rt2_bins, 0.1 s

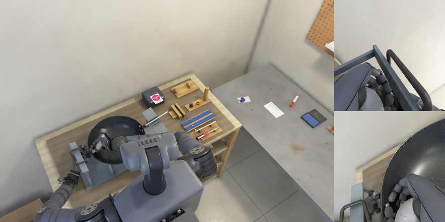R 555 116 176, 16 86 -48, 84 -38 -40, 3, tips 17 34 106, 18 60 107, 6 43 73, -10 41 64, -22 39 58. L 557 118 177, -4 -94 35, -99 -1 -14, 0, tips 17 -36 106, 19 -54 107, 7 -44 65, -10 -43 57, -22 -41 52. Base. Camera -294 184 1478, 52 -34 -78, -52 -85 2

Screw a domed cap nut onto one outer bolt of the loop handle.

0 128 128 128 128 128 128 247 128 129 129 128 127 128 128 128 128 128 128 129 128 128 128 128 128 128 128 128 128 255 128 128 128 128 128 128 128 128 128 128 128 128 128 128 128 128 128 128
